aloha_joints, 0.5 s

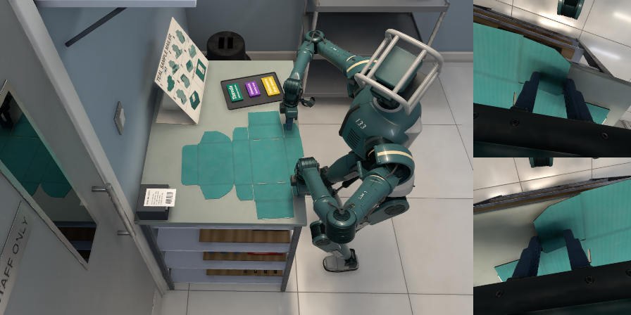R joints 77 58 -83 130 -95 84 -113, 338 -175 28, -1 13 -99, -8 99 13, 35. L joints 112 52 -122 136 -91 63 -95, 310 163 28, 1 -12 -99, -8 99 -12, 35. Torso joints 346. Base. Camera 517 1005 1438, 3 -58 -82, -100 -3 -1
[1.947, 0.913, -2.134, 2.380, -1.587, 1.106, -1.662, 0.32, 1.343, 1.010, -1.456, 2.273, -1.664, 1.470, -1.968, 0.32, 0.346, 0.000, 0.000, 0.000]

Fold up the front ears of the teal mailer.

[2.001, 0.942, -2.055, 2.383, -1.454, 1.055, -1.714, 0.29, 1.379, 0.997, -1.373, 2.283, -1.538, 1.435, -1.956, 0.29, 0.347, 0.000, 0.000, 0.000]
